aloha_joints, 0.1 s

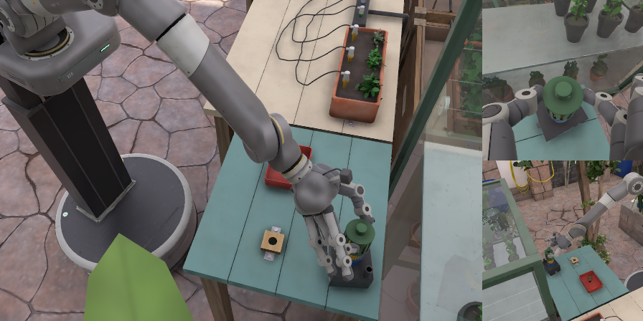R joints 2 59 2 75 7 -8 86, 943 -1 178, 80 0 -60, 0 -100 0, 51, tips 0 -38 175, 30 107 171, 0 36 178, -30 94 177. Torso joints 863. Camera 978 -438 947, -36 48 -80, 84 54 -5
[0.027, 1.038, 0.038, 1.306, 0.119, -0.147, 1.496, 0.34, 0.000, -0.038, 0.175, 0.030, 0.107, 0.171, 0.000, 0.036, 0.178, -0.030, 0.094, 0.177, 0.863]

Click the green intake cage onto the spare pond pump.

[0.022, 1.046, 0.035, 1.302, 0.124, -0.153, 1.498, 0.24, 0.000, -0.004, 0.164, 0.030, 0.108, 0.171, 0.000, -0.014, 0.156, -0.030, 0.094, 0.177, 0.863]
